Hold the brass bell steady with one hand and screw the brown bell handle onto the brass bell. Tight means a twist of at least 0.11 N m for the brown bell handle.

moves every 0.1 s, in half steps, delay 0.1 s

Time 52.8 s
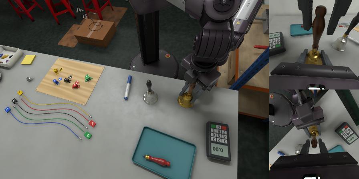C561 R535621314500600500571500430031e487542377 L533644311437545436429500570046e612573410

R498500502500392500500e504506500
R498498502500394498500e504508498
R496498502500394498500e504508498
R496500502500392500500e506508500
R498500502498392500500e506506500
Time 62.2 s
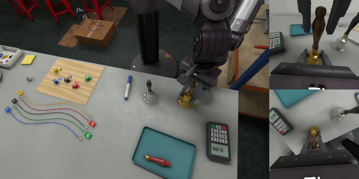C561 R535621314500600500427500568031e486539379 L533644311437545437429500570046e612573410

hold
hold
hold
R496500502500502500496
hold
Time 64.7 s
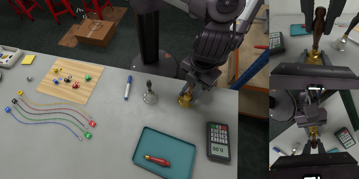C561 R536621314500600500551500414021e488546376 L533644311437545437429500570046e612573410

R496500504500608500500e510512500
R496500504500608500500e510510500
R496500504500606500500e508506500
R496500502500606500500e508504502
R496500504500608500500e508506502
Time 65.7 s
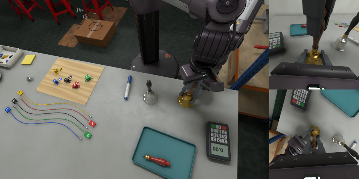C561 R536621314500600500400500495021e489548375 L533644311437545437429500570046e612573410

R496500504500564500500
R496500504500524500500
hold
hold
R496500504500500500500
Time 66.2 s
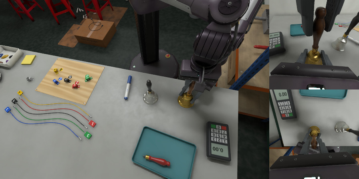C561 R535621314500600500403500524031e490549375 L533644311437545437429500570046e612573410

hold
hold
hold
R496500504500454498500
R496500504500408498500
R494500504498394500500e490474505
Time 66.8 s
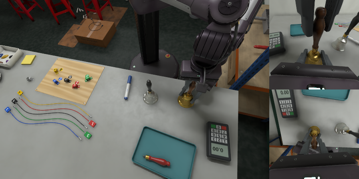C561 R536621314500600500400500500031e488547375 L533644311437545437429500570046e612573410

R496500506500394500500
R498500504500394500500e504494504
R498500502500394500500e506504502
R498498502500394500500e506508500
R498498504500392500500e506510498
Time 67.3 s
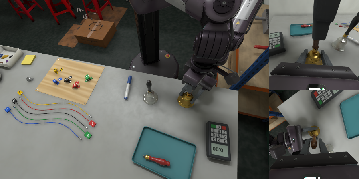C561 R535622314500600500440500420031e487543377 L533644311437545437429500570046e612573410

R498500504500392500500e506506500
R496500502500394500500e504506500
R496498502500394500500e506508500
R498500504500392500500e506510498
R498500504500392500500e506508500
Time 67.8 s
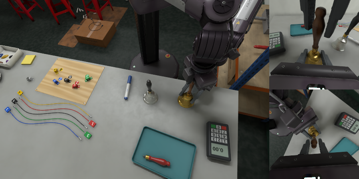C561 R535621314500600500537500407031e487542377 L533644311437545437429500570046e612573410

R498500502500394500500e504506500
R498498502500394500500e506506500
R498498504500392500500e506506500
R496500504500392500500e504506500
R496500502500394500500e504506500
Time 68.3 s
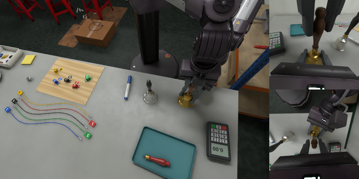C561 R535621314500600500600500495031e486542377 L533644311437545437429500570046e612573410

R496500502500394500500e506508498
R498500502500392498500e506508498
R498500502500392498500e506510498
R496498504500394500500e506510498
R498498504500394500500e508506500
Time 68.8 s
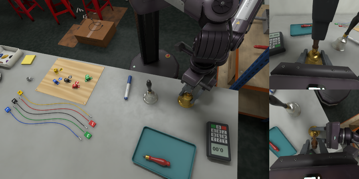C561 R535622314500600500564500577031e486542377 L533644311437545437429500570046e612573410

R498500502500392500500e508502502
R496500502500392500500e508508500
R496498504500394500500e506508498
R498500504500394500500
R498500502500400500500e504494506
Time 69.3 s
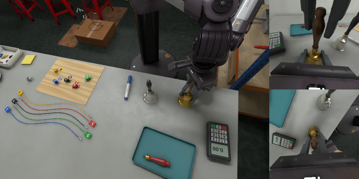C561 R535622314500600500467500594031e486542377 L533644311437545437429500570046e612573410

R498498502500438500500
hold
hold
R496500502500500500488
hold
hold
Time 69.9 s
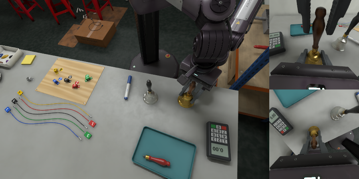C561 R535622314500600500427500568031e486539378 L533644311437545437429500570046e612573410

hold
hold
R498498504500500500496
hold
hold
R498498504500508498500
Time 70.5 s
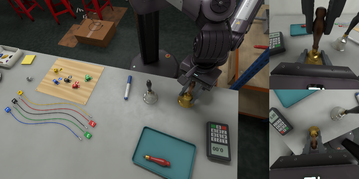C561 R535622314499600500427500568021e486539378 L533644311437545437429500570046e612573410

R498498504500546498500
R498500502500586500500
R498500502500604500500
R498498502500606500500
R498498502498606500500
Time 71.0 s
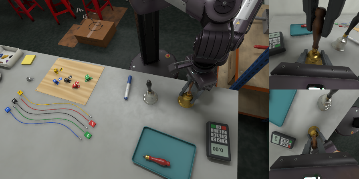C561 R535622314500600501483499599021e487543377 L533644311437545437429500570046e612573410

R498500502498608500500e506522494
R496500502498608498500e504510496
R496500502498606500500e504504500
R496500502500606500500e506506500
R496500502500606500500e508510500
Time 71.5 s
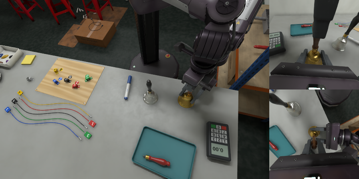C561 R536622314500600500576500565021e488546376 L533644311437545437429500570046e612573410

R496500502500606500500e506506500
R496500502498608500500e508504500
R494500502498608500500e506508498
R494500502500606500500e510510500
R494500502500606500500e512504503
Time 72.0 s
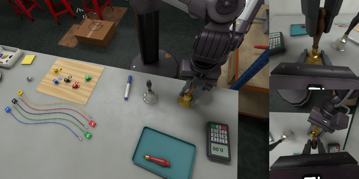C561 R536622314501600500591500459021e487547375 L533644311437545436429500570046e612573410

R494500502500608502500e510506502
R494500502500608502500e510508502
R494500504500608500500e508508500
R494500504500606500500e508506500
R494500504500606500500e510506500
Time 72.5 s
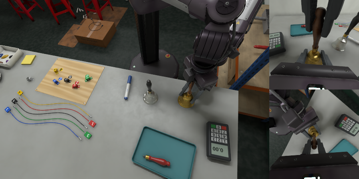C561 R536622314500600500512500401021e488546375 L533644311437545436429500570046e612573410

R494500504500608500500e508506500
R494500504500608500500e508508500
R494500504500606500500e508508500
R496500504500606500500e510508500
R496500504500608502500e510508502
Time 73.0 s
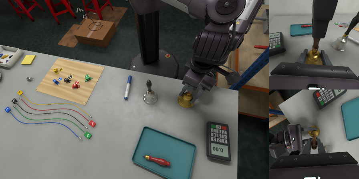C561 R536622314500600500428500430021e488547375 L533644311437545436429500570046e612573410

R496500504500608502500e512510503
R494500504500606500500
R494500504500600500510e510524497
R496500504500564500500
R496500504500524500500
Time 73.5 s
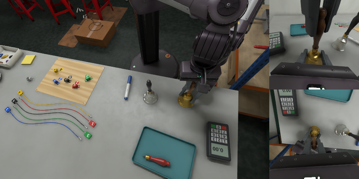C561 R536622314500600500402500519021e489549375 L533644311437545437429500570046e612573410

hold
hold
hold
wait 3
R496500506498454500500
R496500506498410500500
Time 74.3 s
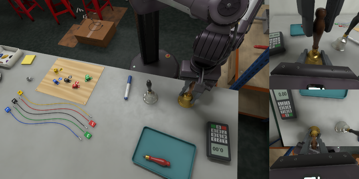C561 R536622314500600500400500510031e488549375 L533644311437545437429500570046e612573410

R494498504500396500500e496472510
R496498504500392500500
R496498504500392500500e504496504
R498500502500394500500e508512498
R500500502500394500500e508508500
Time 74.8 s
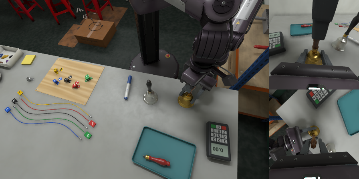C561 R535622314500600500440500420031e487543376 L533644311437545437429500570046e612573410

R498498502500394500500e506506500
R496498504500394500500e506506500
R496500504500392500500e506508500
R496500502500392500500e506508500
R498498502500394500500e506506500
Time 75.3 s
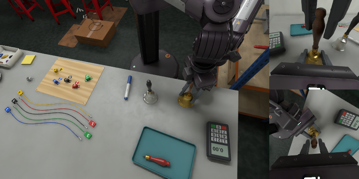C561 R535622314500600500538500407031e487543377 L533644311437545437429500570046e612573410

R498498504500394500500e506506500
R498500504500392500500e508508500
R498500502500392500500e506508500
R498498502500394500500e502506500
R496498504500394500500e504504500
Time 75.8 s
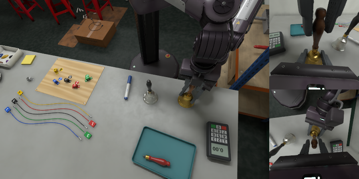C561 R535622314500600500599500485031e487542377 L533644311437545437429500570046e612573410

R496500504500394500500e504504500
R496500502500394500500e506510498
R498498502500392498500e506510498
R498500504500392498500e506506498
R496500504500392500500e508506500
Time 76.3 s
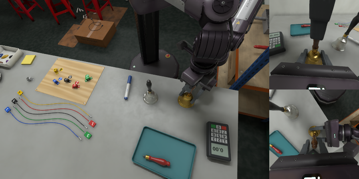C561 R535622314500600500564500577031e486542377 L533644311437545437429500570046e612573410

R496498502500394500500e508508500
R498498502500394500500e508508500
R498498502500392500500e508506500
R498500504500392500500e506508498
R498500504500394500500
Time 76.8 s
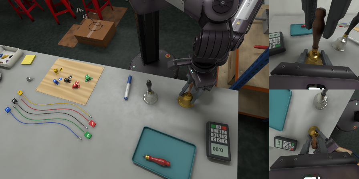C561 R535621314500600500467500594031e486542377 L533644311437545437429500570046e612573410

R496500502500400500500e504496504
R496498502500438500500
hold
hold
R498500504500500500488
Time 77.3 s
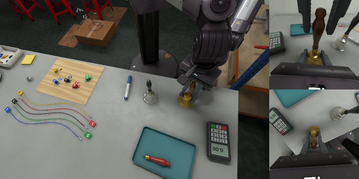C561 R535622314500600500427500568031e486540378 L533644311437545437429500570046e612573410

hold
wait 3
R496498502500500500496
hold
hold
R496498504500508500500
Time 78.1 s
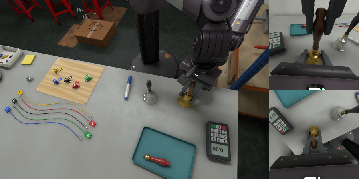C561 R535622314500600500427500568021e486540378 L533644311437545437429499570046e612573410

R496498502500546500500
R496500502500586500500
R498500502500604500500
R498500502498608500500
R496500502498606500500
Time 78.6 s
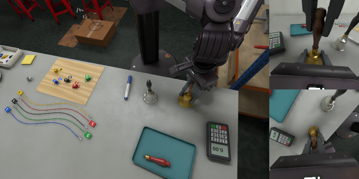C561 R535622314499600501484499599021e488545376 L533644311437545437429499570046e612573410

R496500502498606500500e506518496
R496500502498606500500e502510498
R496500502500606500500e502508500
R496500502500608500500e506504502
R496500502498606500500e506506500
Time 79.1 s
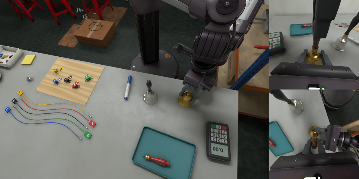C561 R535622314500600501576499565021e488546376 L533644311437545437429500570046e612573410

R496500502498606500500e508504500
R496500502500608500500e508506500
R496500502500608500500e508508500
R496500502500606500500e508510500
R496500502500606500500e508508500
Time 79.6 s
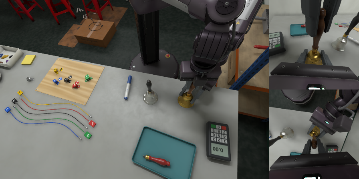C561 R536622314500600500598500478021e488546375 L533644311437545437429500570046e612573410

R496500502500608500500e508506500
R496500502500608502500e506508502
R494500504500606502500e506506502
R494500504500606500500e506510498
R494500502500606500500e506510498
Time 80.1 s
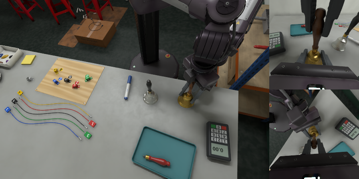C561 R536622314500600500523500403021e488547375 L533644311437545436429500570046e612573410

R494500502500608500500e508504502
R496500504500608502500e506502504
R496500504500608502500e510508502
R494500504500606500500e508512498
R494500504500606500500e504510498
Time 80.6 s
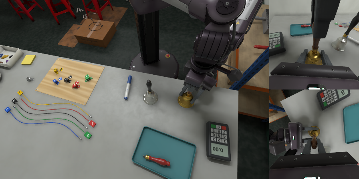C561 R536622314500600500435500424021e488546376 L533644311437545437429500570046e612573410

R494500504500606500500e508506500
R496500504500608500500
R496500504500600502510e516522501
R496500504500562500500
R494500504498524500500
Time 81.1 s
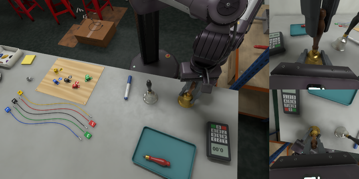C561 R536622314500600500402500519021e489549375 L533644311437545437429500570046e612573410

hold
R496500504500500500500
hold
hold
hold
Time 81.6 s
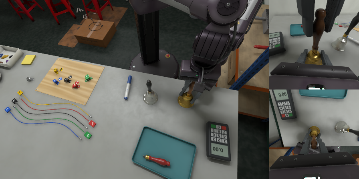C561 R535622314500600500403500524031e489549375 L533644311437545437429500570046e612573410

hold
R496500504500454500500
R496500504500408500500
R496498504500394500500
R496498504500394500500
R498500504500394500500e500492504
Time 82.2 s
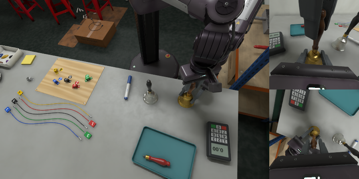C561 R535622314500600500405500469031e487545376 L533644311437545437429500570046e612573410

R498500504500394500500e504502500
R498500502500394500500e506506500
R498500502500392500500e506508500
R498498502500392500500e506508500
R496498504500394500500e504510498
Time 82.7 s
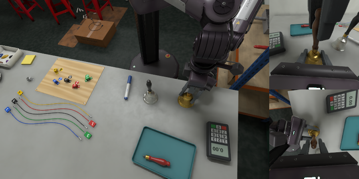C561 R535622314500600500477500403031e487543376 L533644311437545437429500570046e612573410

R496500504500394500500e506510498
R498500502500394500500e506506500
R498498502500392500500e506504502
R498498504500392500500e506508500
R498500504500394500500e508508500
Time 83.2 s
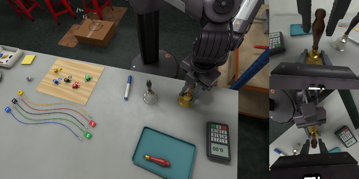C561 R535622314500600500578500438031e486543377 L533644311437545437429500570046e612573410

R496500502500394500500e506506500
R496500502500392500500e506506500
R498500502500392500500e506506500
R498500504500392500500e506508498
R496498504500394500500e504508498
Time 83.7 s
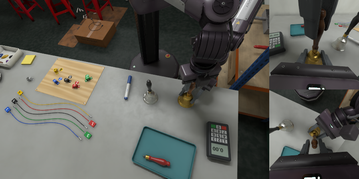C561 R535622314500600500594500535031e487542377 L533644311437545437429500570046e612573410

R496500502500394500500e506508500
R498500502500392500500e506508500
R498498504500392500500e506506500
R498498504500394500500e506506500
R496500502500394500500e506508498
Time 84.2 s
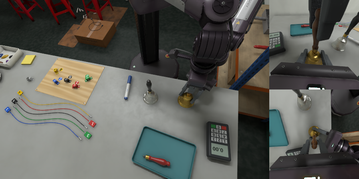C561 R535622314500600500527500596031e486542377 L533644311437545437429500570046e612573410

R496500502502392500500e504510498
R498500502502394500500
R498500502500402500500
R498498504500438500500
hold
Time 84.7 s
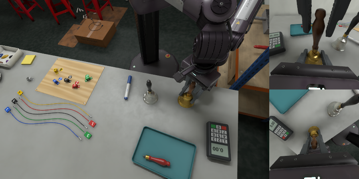C561 R535622314499600500430500571031e486539378 L533644311437545437429500570046e612573410

R498500502500498498500
R498500502500500498488
hold
hold
hold
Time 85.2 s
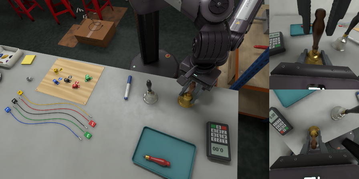C561 R535622314500600500427500568031e486539378 L533644311437545437429500570046e612573410

hold
R496498502500500500496
R496498502500508500500
R496498502500546500500
R496498502500586500500
